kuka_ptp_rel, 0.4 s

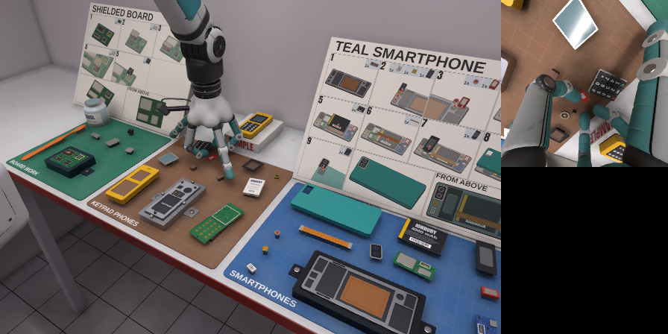R joints 13 53 92 0 34 21, 616 -123 14, 1 0 -100, 83 -55 0, 28, tips 0 -22 133, 112 -36 129, 13 18 132, -13 18 132, -111 -36 131. Torso joints 693. Camera -36 -399 472, 78 22 -58, 26 -96 -1

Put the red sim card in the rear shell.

PTP_REL {A1 -0.04, A2 0.47, A3 -0.11, A4 0.00, A5 -0.36, A6 0.03}
GRIP(28.6)
SET_little({little_x -0.7, little_y -0.2, little_z -0.9})
